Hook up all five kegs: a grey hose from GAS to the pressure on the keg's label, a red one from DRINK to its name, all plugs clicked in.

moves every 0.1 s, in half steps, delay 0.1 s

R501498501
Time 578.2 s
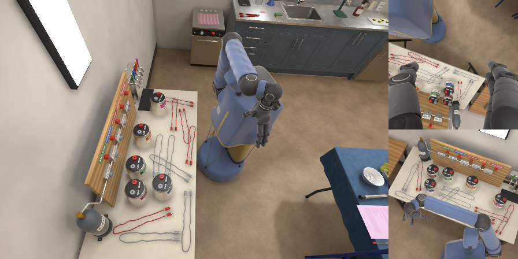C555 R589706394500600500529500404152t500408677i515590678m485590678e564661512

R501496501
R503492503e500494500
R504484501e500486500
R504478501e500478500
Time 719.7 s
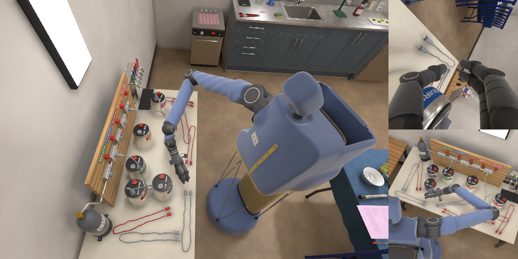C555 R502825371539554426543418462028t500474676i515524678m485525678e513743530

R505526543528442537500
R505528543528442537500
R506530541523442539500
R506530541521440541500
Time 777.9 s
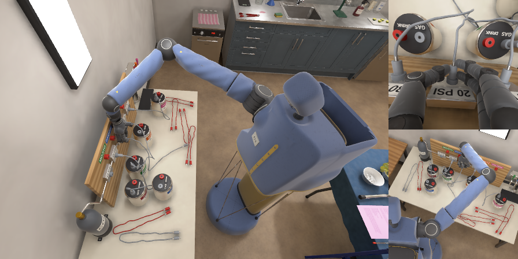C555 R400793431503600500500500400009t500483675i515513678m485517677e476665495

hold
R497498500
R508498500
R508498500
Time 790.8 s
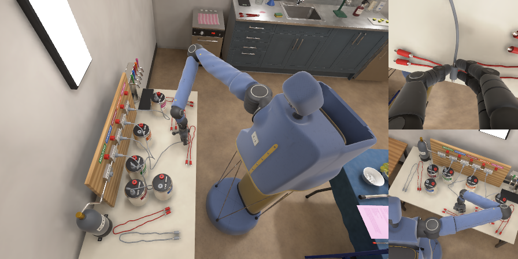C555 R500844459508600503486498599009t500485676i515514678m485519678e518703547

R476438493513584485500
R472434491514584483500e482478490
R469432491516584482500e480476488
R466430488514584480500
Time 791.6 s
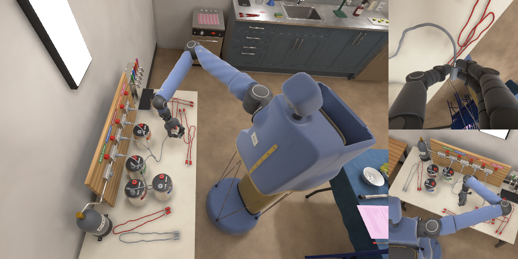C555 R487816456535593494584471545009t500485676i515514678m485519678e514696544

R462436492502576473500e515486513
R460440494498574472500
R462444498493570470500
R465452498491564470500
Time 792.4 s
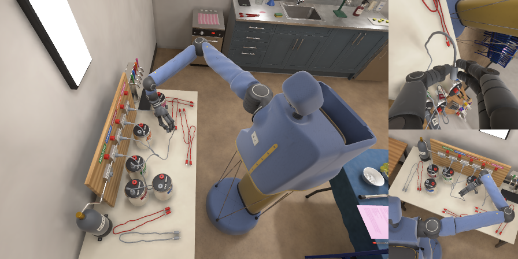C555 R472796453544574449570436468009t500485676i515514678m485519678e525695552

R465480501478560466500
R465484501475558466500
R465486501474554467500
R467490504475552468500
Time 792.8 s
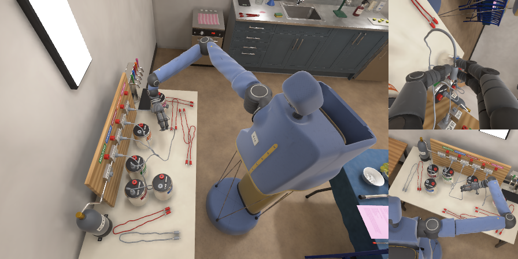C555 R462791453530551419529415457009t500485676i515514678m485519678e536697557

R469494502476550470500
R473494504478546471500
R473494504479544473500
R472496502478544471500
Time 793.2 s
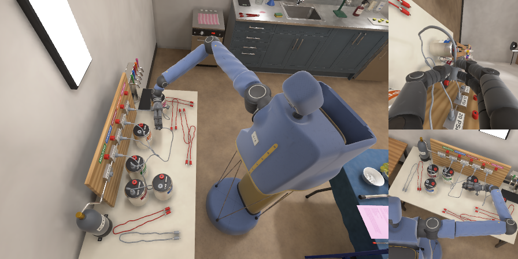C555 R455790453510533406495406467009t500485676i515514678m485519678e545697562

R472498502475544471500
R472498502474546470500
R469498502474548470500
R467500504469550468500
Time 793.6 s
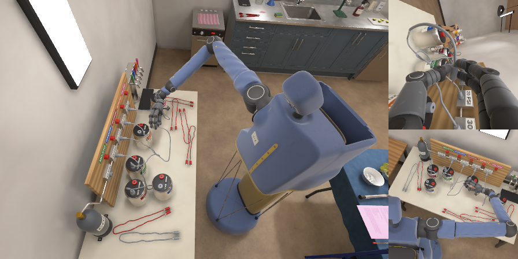C555 R447789454486517402467406488009t500485676i515514678m485519678e549697563

R463500502465552467500
R463502502461552465500
R463504502460552464500
R465508501460552464500
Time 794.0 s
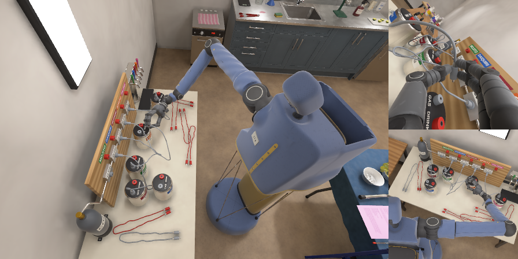C555 R438790456455502411446420526009t500485676i515514678m485519678e548701562

R465508501460552467500
R466510499458552468500
R469512500457550470500e461544477
R470514498454550470500
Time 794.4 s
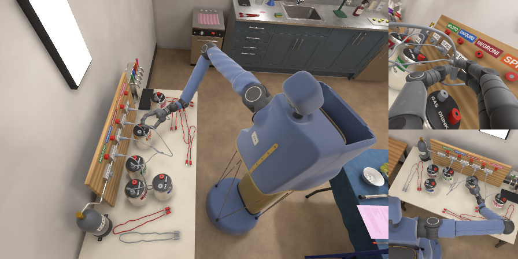C555 R430791457429494430445443561009t500485676i515514678m485519678e543708560

R470514495455550471500
R475518494455550471500
R478518491454550472500
R489514491464538480500
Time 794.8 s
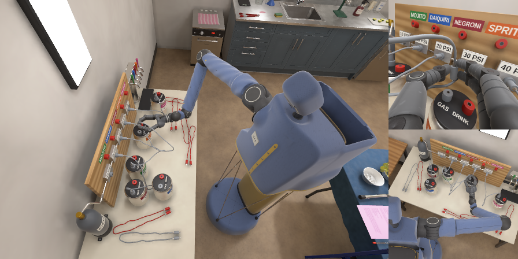C555 R422795458407494464466484593009t500485676i515514678m485519678e535717554

R497508494482520490500
hold
hold
hold
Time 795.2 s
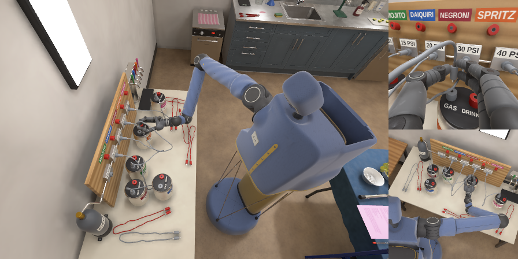C555 R421797457403497477477498597009t500485676i515514678m485519678e531724551

hold
hold
hold
R503492497
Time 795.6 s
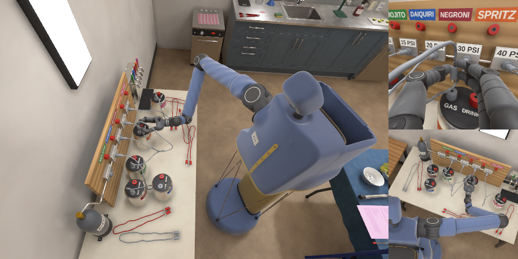C555 R421797457403497477477497597009t500485676i515514678m485519678e531724550

R504464496
R504436490e510462516
R507438476
R509460466
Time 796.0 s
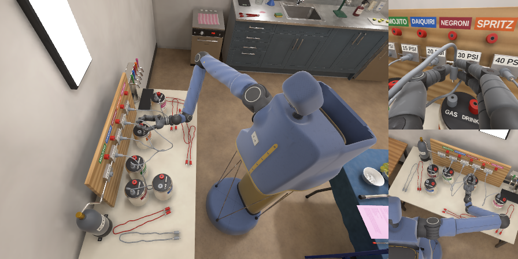C555 R421789456403497478478497597009t500485676i515514678m485519678e532720552

R507482473
hold
hold
hold
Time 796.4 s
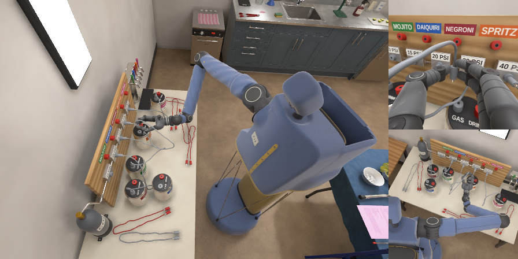C555 R422786452403498478478497597009t500485676i515514678m485519678e531720552

hold
hold
hold
hold
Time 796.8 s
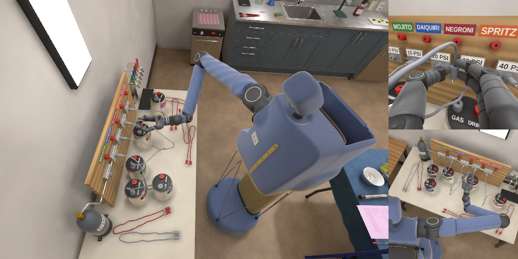C555 R422786452403497477477497597009t500485676i515514678m485519678e531720552

hold
hold
hold
hold
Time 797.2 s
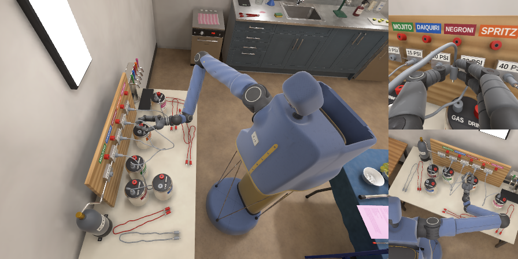C555 R422786452403497477477497597009t500485676i515514678m485519678e531720552

R506518483
R509538469
R506552472
R502552484
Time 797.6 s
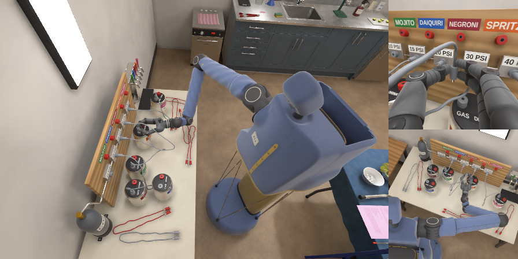C555 R423792448403497477477498597009t500485676i515514678m485519678e529724549

R503546497
R501532507
R501518518
R500506528501502499500
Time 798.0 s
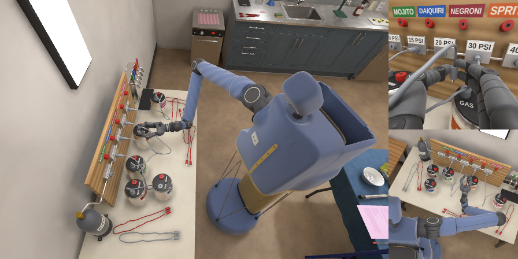C555 R422801449403497477477497597009t500485676i515514678m485519678e526730546

R497496534e508480511
R499492534e510476513
R502486528
R507486521
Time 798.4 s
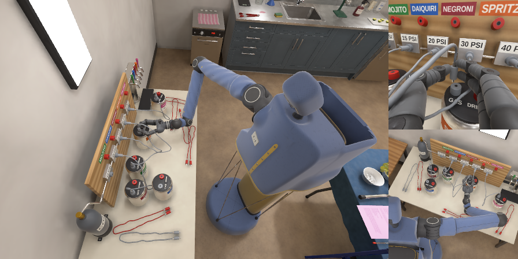C555 R422801456402498478478497598009t500485676i515514678m485519678e528727548

R506488509
R506490500
hold
hold
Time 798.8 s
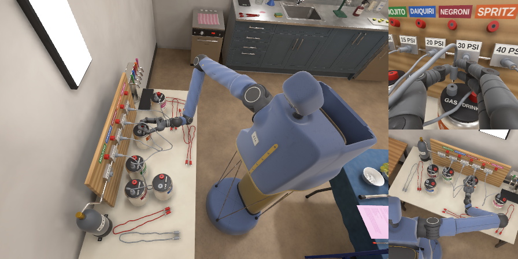C555 R422799458402498478478497598009t500485676i515514678m485519678e530725550

hold
hold
hold
R503506500499500501500
R501516499
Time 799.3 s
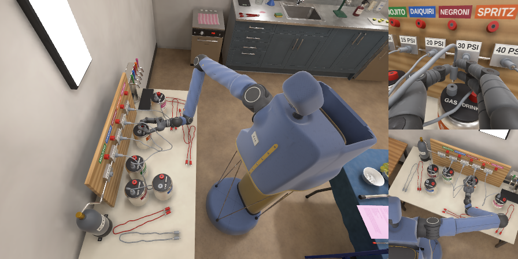C555 R422799458402498478478497598009t500485676i515514678m485519678e530725550

R500518497
R499514499
R497508497
R497504497
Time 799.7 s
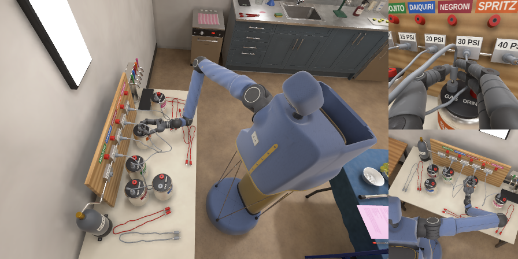C555 R422804458402497478478498598009t500485676i515514678m485519678e529728548

R494504497
R494504497
R499504499
R503504500
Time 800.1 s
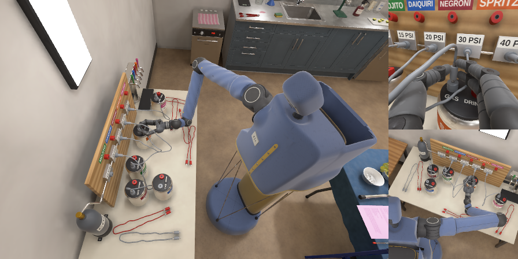C555 R420805457402497478478498598009t500485676i515514678m485519678e528729547

R504504499
R504506499
hold
hold
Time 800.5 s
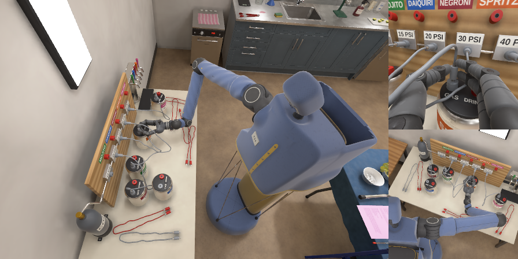C555 R420806457402497478478498598009t500485676i515514678m485519678e528730547

hold
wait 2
R504510499
R504516499
R504522499
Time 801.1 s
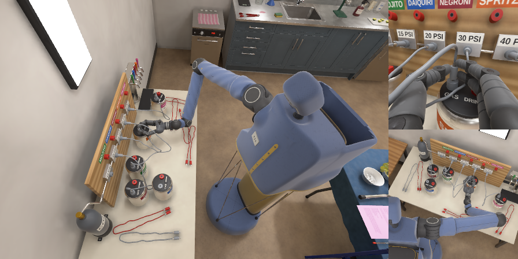C555 R420807457402496478478498598009t500485676i515514678m485519678e527730546

R504524499
R503522500
R503518500
hold
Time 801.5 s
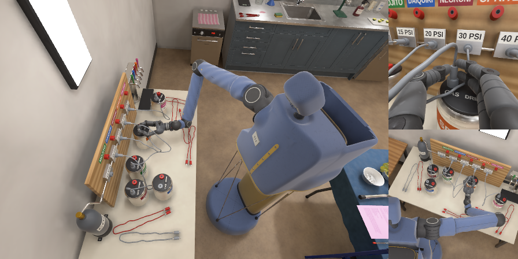C555 R420808457403496478478498598009t500485676i515514678m485519678e527732545

hold
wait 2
R506502500
R506492500
R504490499e499488504
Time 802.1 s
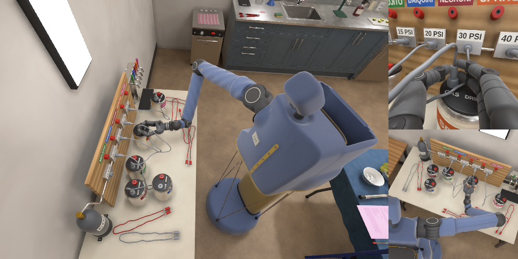C555 R420808457402497478478497598009t500485676i515514678m485519678e527732546

hold
hold
hold
Rt500521490i500484493m500482493
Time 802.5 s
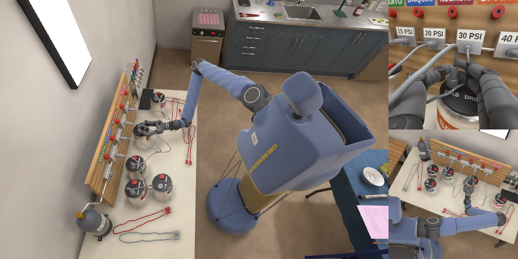C555 R420808457402497478478497598009t500485676i515514678m485519678e527730546

R503494500t500509495i500494496m500491496
Rt500495500i500505500m500502499
R506496500t500490501i500510501m500505500
R511494500t500490501i500511501m500506500
R518494502i500507501m500506501
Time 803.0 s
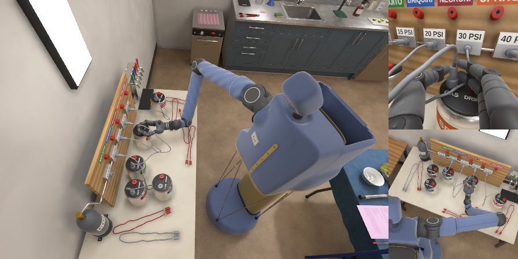C555 R420808457402497478478497598014t500482676i515516677m485519678e527730546

R528494503t500498500i500502500m500505500
R534496506m500505501
R524498505
R513498502
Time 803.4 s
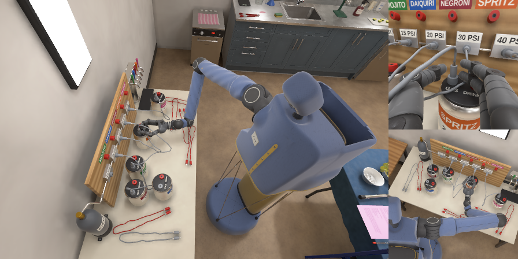C555 R425807458402497478478497598028t500474677i515525678m485525678e529729548

hold
Rm500501500
hold
R507496499m500500499e508504503
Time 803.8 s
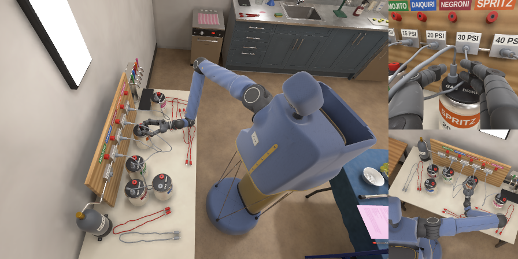C555 R426807459402497478478498598029t500474676i515525678m485526678e529729548

R523492503e521504510
R544490508e532498519
R565484512m500500501e543496525
R580480514e545490526
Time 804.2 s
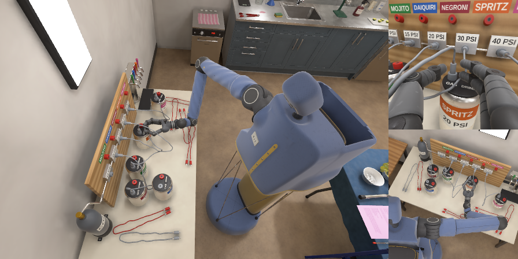C555 R432806460402497478478498598028t500474676i515525678m485525677e533730550

R597478520e541482525
R601478521500498500500m500499500e535470525
R590478521504492487500
R573480518507488473500
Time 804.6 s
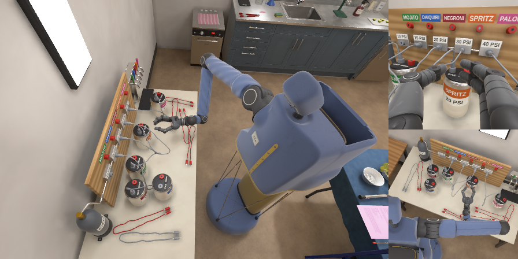C555 R450802464402498478478498598028t500474676i515525678m485525678e542725556

R576484521508490468500
R585490521508498465500
R582492518508502468500
R569490511507504473500
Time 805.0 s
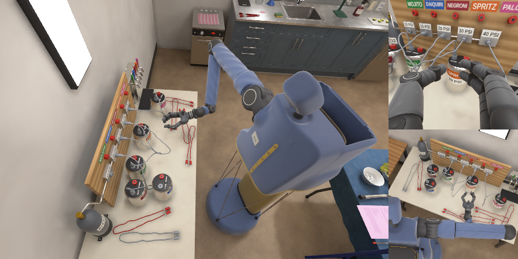C555 R468800469406524475473498596028t500474676i515525678m485525678e553703564

R558488505506506477500
R545486501505506482500
R528488498503502489500
hold
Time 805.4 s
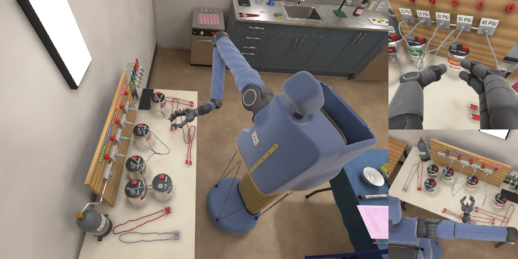C555 R479799471410539480477498597028t500474676i515525678m485525678e559691567

hold
hold
hold
hold
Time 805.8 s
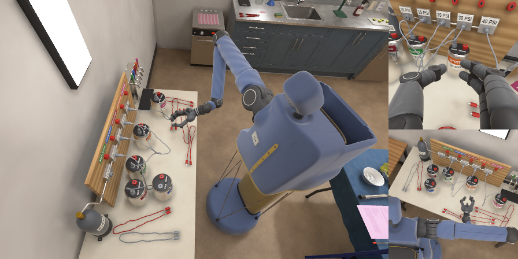C555 R480798471411540479477498597028t500474676i515525678m485525678e560689567

hold
R510504504517476512500
R518512510535454522500
R525516515542442529500
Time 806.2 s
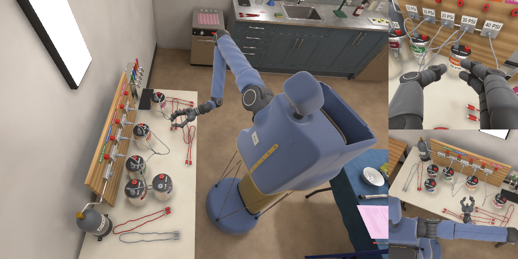C555 R480799471411538475471493595028t500474676i515525678m485525678e561688567

R527514513542440529500
R527514513541440528500e525456503
R525514515541440528500
R525514515541440528500
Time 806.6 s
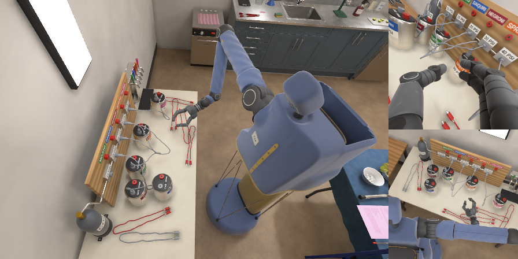C555 R485802473420532450441458568028t500474676i515525678m485525678e565679568

R527516516541440528500
R527516516538440527500
R525514517538440527500
R524514516538440527500
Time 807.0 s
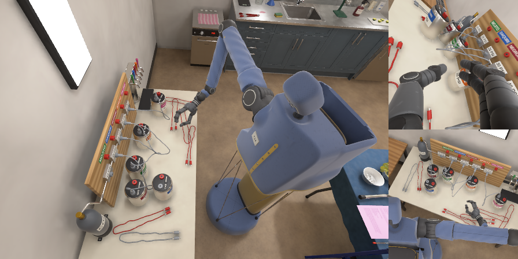C555 R491806476439534428432430524028t500474676i515525678m485525678e568671568

R524514516536438529500
R524512516535438530500
R522512517535438530500
R521512519536438532500
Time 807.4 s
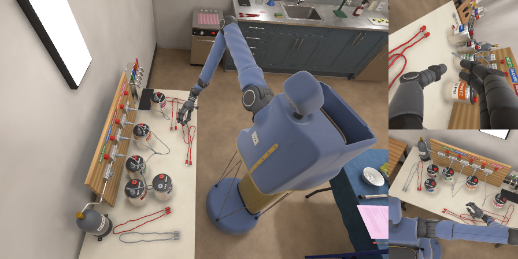C555 R496810479465544417449417477028t500474676i515525678m485525678e568665566

R520510517533436532500
R518510513532436530500
R517510514531436532500
R517510512531436532500
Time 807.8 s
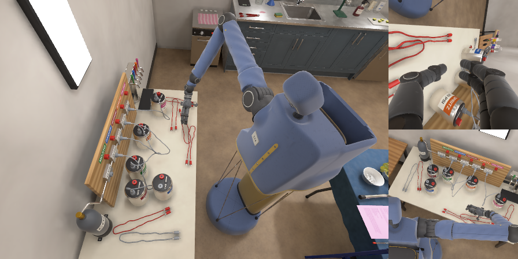C555 R501813484493561421494420440028t500474676i515525678m485525678e565659565

R518512510531434532500
R518512507531434529500
R518512507529432527500
R521512507528432526500
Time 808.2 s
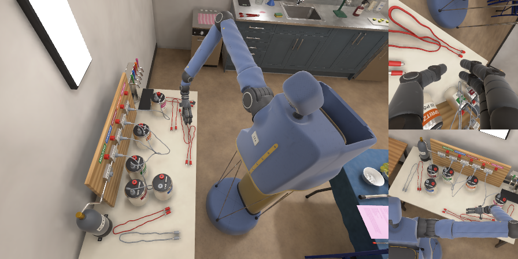C555 R505817486511576436541438433028t500474676i515525678m485525678e559656562

R523512506526432527500e476516495
R522514509524430527500
R524516513522428529500
R525518515521428530500
